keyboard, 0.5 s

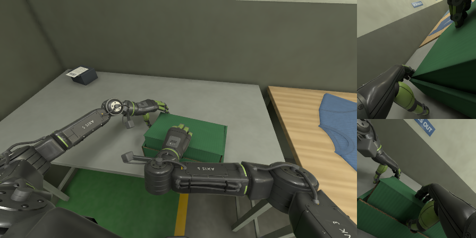R -7 476 342, 13 88 46, 26 -48 84, 62, tips 15 8 124, 21 84 125, 4 86 125, -13 83 121, -28 81 110. L -94 536 522, 32 92 21, -79 38 -48, 90, tips 15 6 124, 21 -99 125, 4 -99 126, -12 -100 122, -27 -96 106. Base. Head 21 46. Camera 597, 0 72 70, 100 0 0

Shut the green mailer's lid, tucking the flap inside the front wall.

R> a8 f7 s25 k4 j1 x3 thumb 0 -6 0 index 0 3 0 ring 0 2 0 little 0 5 0 L> x1
